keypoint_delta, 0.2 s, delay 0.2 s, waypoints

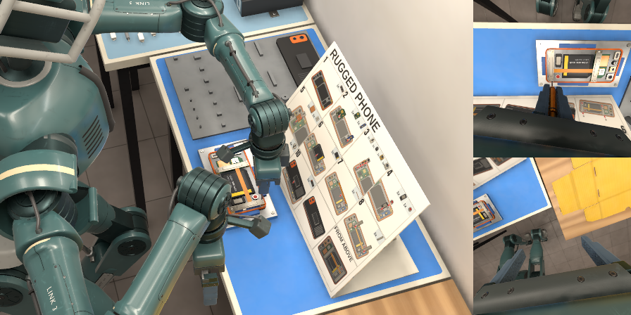R -23 1107 624, 0 100 0, 14 0 -99, 110. L 86 1278 912, 0 100 0, -8 0 100, 12. Base. Camera 1360, 2 79 61, 100 -2 0

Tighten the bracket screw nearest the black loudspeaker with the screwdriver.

R500500500 L493496497493499485509499516 B500500500
